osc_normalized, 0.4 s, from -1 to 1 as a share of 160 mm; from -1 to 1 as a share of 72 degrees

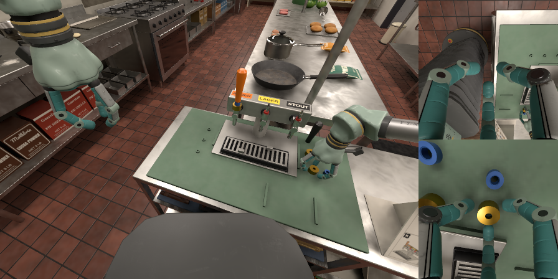R 451 -398 829, 0 -1 -100, -82 58 0, 45, tips 0 -31 146, 26 16 146, -26 15 146. L 375 229 1146, 0 0 -100, 98 17 0, 28, tips 0 22 147, 19 -11 146, -19 -11 146. Base. Head 0 48. Camera 104 -1 1382, 67 0 -74, 0 -100 0

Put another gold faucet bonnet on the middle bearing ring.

[0.000, 0.003, 0.002, 0.000, 0.001, 0.022, 0.60, 0.000, 0.058, 0.000, -0.026, -0.019, 0.002, 0.052, -0.032, -0.001, 0.000, 0.000, 0.000, 0.000, 0.000, 0.000, 0.62, 0.000, 0.000, 0.000, 0.000, 0.000, 0.000, 0.000, 0.000, 0.000, 0.000, 0.000, 0.000, 0.000, 0.000]
